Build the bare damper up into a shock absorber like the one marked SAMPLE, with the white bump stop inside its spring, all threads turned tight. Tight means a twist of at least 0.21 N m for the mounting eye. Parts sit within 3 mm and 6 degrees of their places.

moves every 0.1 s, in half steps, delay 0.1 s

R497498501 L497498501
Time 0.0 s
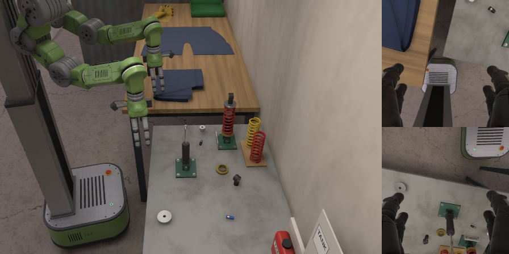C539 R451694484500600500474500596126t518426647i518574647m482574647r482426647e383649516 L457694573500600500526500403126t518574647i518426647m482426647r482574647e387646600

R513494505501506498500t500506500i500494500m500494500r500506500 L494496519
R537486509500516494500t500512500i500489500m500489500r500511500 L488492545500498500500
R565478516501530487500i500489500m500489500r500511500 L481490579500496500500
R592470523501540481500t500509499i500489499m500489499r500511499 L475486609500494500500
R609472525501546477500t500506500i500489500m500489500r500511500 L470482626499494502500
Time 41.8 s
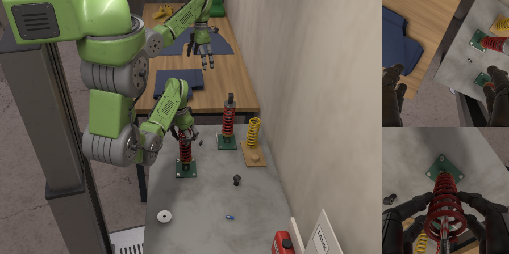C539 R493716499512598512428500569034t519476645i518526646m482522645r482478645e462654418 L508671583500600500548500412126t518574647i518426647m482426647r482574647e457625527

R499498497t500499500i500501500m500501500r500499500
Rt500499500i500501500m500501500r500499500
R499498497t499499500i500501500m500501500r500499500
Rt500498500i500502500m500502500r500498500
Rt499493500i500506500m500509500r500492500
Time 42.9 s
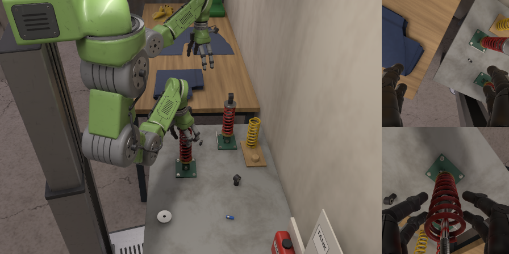C539 R493716499512598512428500569053t519466646i518535647m482535646r482465647e462654418 L508671583500600500548500412126t518574647i518426647m482426647r482574647e457625527

hold
R499498497
hold
R499494497t500499500r500499500
R499476497
R499456497
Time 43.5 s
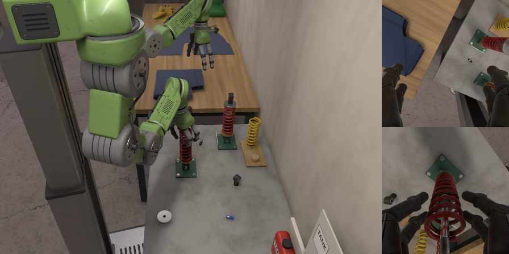C539 R493715499512598512428500569052t519466647i518534647m482534647r482466647e462654418 L508671583500600500548500412126t518574647i518426647m482426647r482574647e457625527

R499444497
R497442497
R487446488499498502500
R474458474
R454482453497510503500
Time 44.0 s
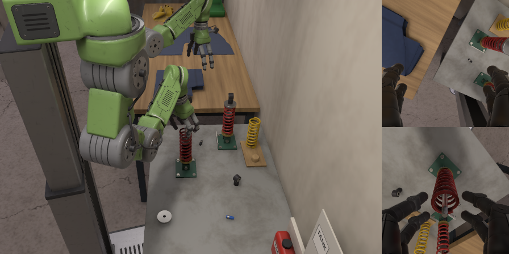C539 R492701498512598513428500569053t519465647i518534647m482534647r482465647e462651417 L508671583500600500548500412126t518574647i518426647m482426647r482574647e457625527

R436512430494524504500
R432536414493534506500
R435552404495540507500
R449564403497542507500
R467572402497540507500
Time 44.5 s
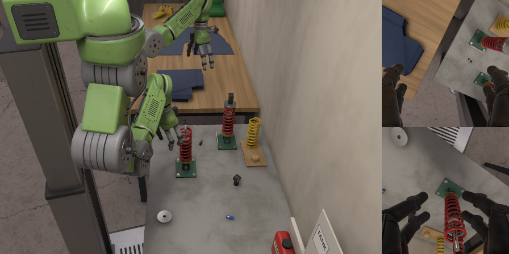C539 R477705480510599507445500584053t519465647i518534647m482534647r482465647e457649400 L508671583500600500548500412126t518574647i518426647m482426647r482574647e457625527

R484578403494538508500
R496582403497538507500
R504584405499538508500
R508582406500536506500
R509578409498534506500
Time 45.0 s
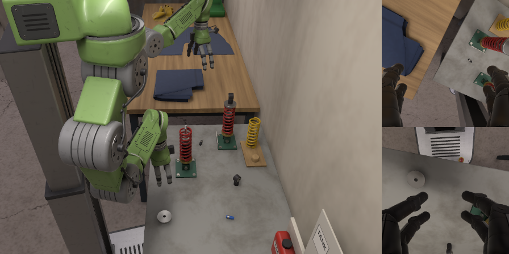C539 R473727454504600501479500598053t519465647i518534647m482534647r482465647e452649380 L508671583500600500548500412126t518574647i518426647m482426647r482574647e457625527

R508572417500532504500
R505556435500526504500
R503538456499518502500
R501518477500510500500
hold
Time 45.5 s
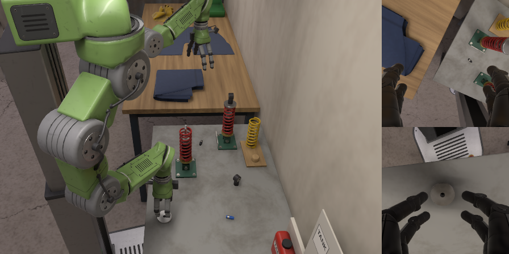C539 R475744435499600500506500600053t519465647i518534647m482534647r482465647e441649374 L508671583500600500548500412126t518574647i518426647m482426647r482574647e457625527

hold
hold
hold
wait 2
R500500500
hold
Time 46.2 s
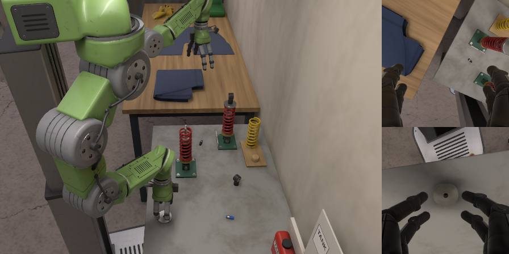C539 R475745434500600500507500600053t519465647i518534647m482534647r482465647e440649373 L508671583500600500548500412126t518574647i518426647m482426647r482574647e457625527

hold
R498500499
hold
R498514499
R496536498
R496550498
R497546501
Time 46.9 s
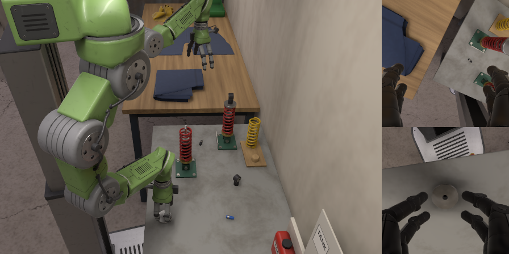C539 R475749434500600500507500600053t519465647i518534647m482534647r482465647e441651374 L508671583500600500548500412126t518574647i518426647m482426647r482574647e457625527

R498532499
R499514497
hold
hold
R498500499t500503500i500497500m500497500r500503500
